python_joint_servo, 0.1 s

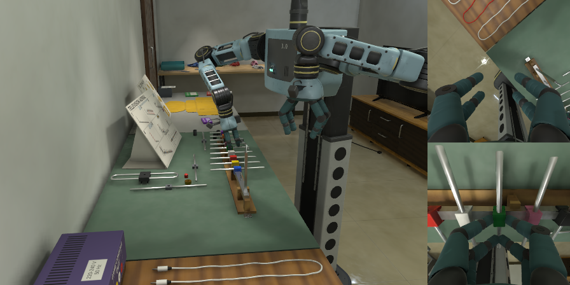R joints 74 55 -115 133 -110 68 7, 231 -155 79, -23 6 -97, -27 -96 1, 15, tips 19 -15 130, 19 16 131, -19 6 127, -19 -6 127. L joints 111 107 -95 132 -85 106 -31, 294 409 313, -2 1 -100, 56 -83 -1, 50, tips 19 33 131, 19 -33 131, -19 -33 131, -19 33 131. Torso joints 746. Base. Camera 817 1126 579, -34 -88 -33, -93 36 -1
right.servo_j([1.288, 0.962, -2.009, 2.316, -1.926, 1.189, 0.116])
right.gripper.move(0.015)
right.move_thumb(0.019, -0.015, 0.130)
right.move_index(0.019, 0.016, 0.131)
right.move_middle(-0.019, 0.006, 0.127)
right.move_ring(-0.019, -0.006, 0.127)
left.servo_j([1.932, 1.873, -1.659, 2.298, -1.477, 1.851, -0.533])
left.gripper.move(0.050)
left.move_thumb(0.019, 0.033, 0.131)
left.move_index(0.019, -0.033, 0.131)
left.move_middle(-0.019, -0.033, 0.131)
left.move_ring(-0.019, 0.033, 0.131)
torso.move(0.746)
base.move(0.000, 0.000, 0.000)

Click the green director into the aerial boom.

right.servo_j([1.289, 0.963, -2.008, 2.315, -1.921, 1.191, 0.113])
right.gripper.move(0.019)
right.move_thumb(0.019, -0.018, 0.130)
right.move_index(0.019, 0.019, 0.131)
right.move_middle(-0.019, 0.009, 0.127)
right.move_ring(-0.019, -0.009, 0.127)
left.servo_j([1.933, 1.872, -1.658, 2.297, -1.476, 1.852, -0.533])
left.move_thumb(0.019, 0.034, 0.131)
left.move_middle(-0.019, -0.032, 0.131)
left.move_ring(-0.019, 0.032, 0.131)
